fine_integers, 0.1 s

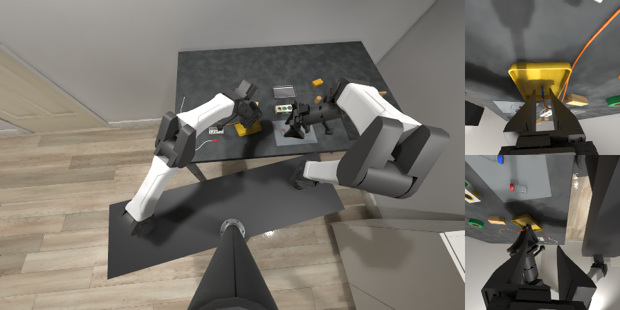R 264 -309 935, 33 64 -69, -89 45 -1, 56. L 391 -194 823, 7 -56 -82, 99 17 -3, 26. Camera 8 -14 1480, 35 -9 -93, -25 -97 0
26400,-30942,93506,-12649,20426,5285,5622,39052,-19381,82256,16976,20286,-5666,2586

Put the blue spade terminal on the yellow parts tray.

26396,-30919,93499,-12658,20427,5295,5622,38417,-18384,82983,17138,20442,-5711,2555
